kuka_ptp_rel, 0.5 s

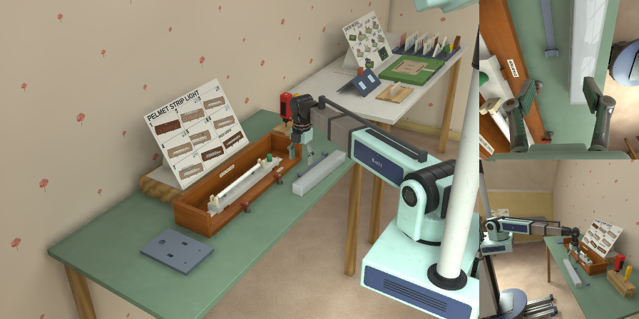R joints 29 88 102 103 0 -88 65, 635 -318 98, 1 0 -100, -100 6 -1, 68. Torso joints 661. Base. Camera -223 1178 1107, 53 -68 -50, -81 -59 -5

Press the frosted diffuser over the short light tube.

PTP_REL {A1 5.77, A2 -1.20, A3 -0.2, A4 -0.2, A5 0.35, A6 0.71, A7 -5.20}
